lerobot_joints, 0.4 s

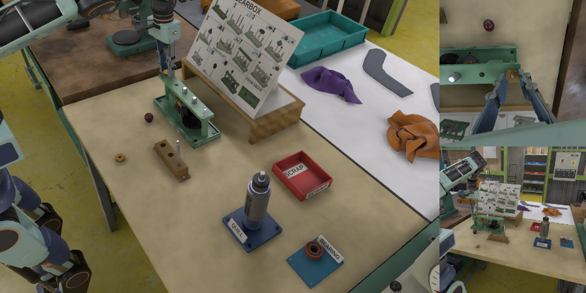R joints -155 -65 -122 76 -56 68 29, 629 67 141, 1 0 -100, -14 99 0, 27. Torso joints 442. Base. Camera 65 -837 826, 48 52 -71, 76 -64 5
{"j1.pos": -155.4, "j2.pos": -64.9, "j3.pos": -122.4, "j4.pos": 76.1, "j5.pos": -55.6, "j6.pos": 68.0, "j7.pos": 29.1, "grip.pos": 19, "t1.pos": 441.6, "forward.pos": 0.0, "left.pos": 0.0, "turn_left.pos": 0.0}

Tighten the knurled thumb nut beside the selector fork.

{"j1.pos": -155.3, "j2.pos": -64.7, "j3.pos": -122.8, "j4.pos": 76.4, "j5.pos": -54.9, "j6.pos": 67.9, "j7.pos": 76.1, "grip.pos": 0, "t1.pos": 442.2, "forward.pos": 0.0, "left.pos": 0.0, "turn_left.pos": 0.0}
